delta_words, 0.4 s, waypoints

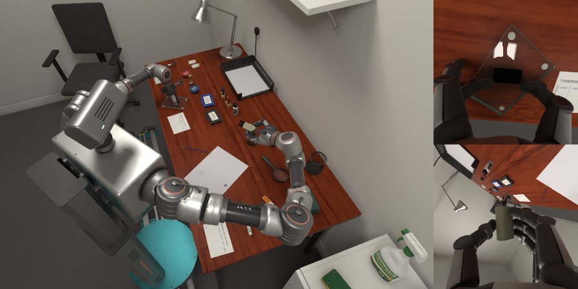R 118 947 811, -52 46 72, -46 56 -69, 25, tips 0 -23 145, 23 15 146, 0 19 145, -23 19 146. L -333 1186 1284, 12 99 5, 37 0 -93, 41, tips 0 32 129, 23 -79 145, 0 -27 130, -23 -83 143. Base. Camera 1203, -4 79 61, 100 5 0

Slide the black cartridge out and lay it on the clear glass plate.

R right 0 close 15t500529487i500486495m500485494r500484494 L up 25 tipaway 0 open 8t500504504i500491495m500493504r500495496 B500500500
